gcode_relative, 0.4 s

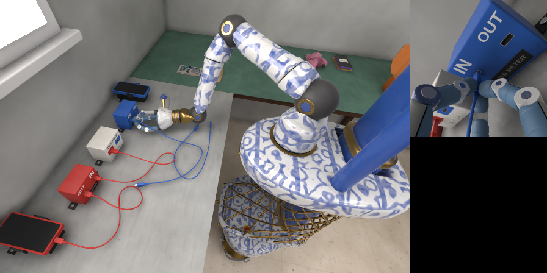R 654 -25 843, 96 24 -14, -13 -6 -99, 2, tips 0 -10 146, 5 6 144, -6 7 145. Base. Camera 297 497 1447, 9 -64 -76, -98 -19 5

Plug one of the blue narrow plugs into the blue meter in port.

G91 G1 X4.0 Y-1.7 Z0.6 A0.0 B0.0 C0.0 S10.9
